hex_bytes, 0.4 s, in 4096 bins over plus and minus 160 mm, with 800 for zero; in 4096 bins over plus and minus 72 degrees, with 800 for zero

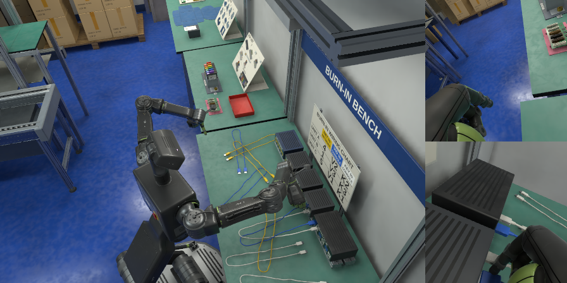R 338 1418 936, 30 95 0, 13 -4 -99, 5, tips 11 32 124, 15 60 126, 7 45 63, -10 43 56, -22 42 51. L -182 1296 1427, 14 99 10, 56 1 -83, 72, tips 15 12 123, 15 -106 124, 6 -43 75, -10 -40 66, -21 -39 59. Base. Camera 1498, -6 70 71, 100 8 0

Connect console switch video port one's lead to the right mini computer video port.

81B7F081180180481EFFF7D980B7FD800800800800800800800800800800800800800800800800800800406800800800800800800800800800800800800800800800800800800
